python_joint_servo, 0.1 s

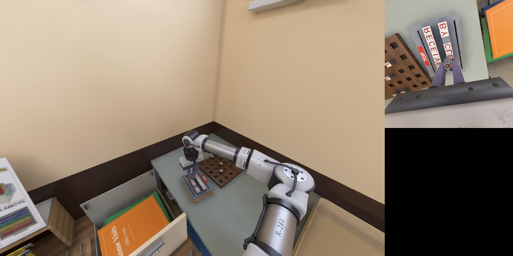R joints 28 94 -90 104 -86 89 -152, 693 199 884, -1 -1 -100, -75 67 0, 17. Torso joints 611. Base. Camera 255 32 1429, 82 30 -49, 35 -94 0
arm.servo_j([0.496, 1.635, -1.579, 1.823, -1.507, 1.556, -2.658])
arm.gripper.move(0.017)
torso.move(0.611)
base.move(0.000, 0.000, 0.000)

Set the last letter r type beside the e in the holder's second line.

arm.servo_j([0.462, 1.631, -1.585, 1.800, -1.513, 1.549, -2.643])
arm.gripper.move(0.000)
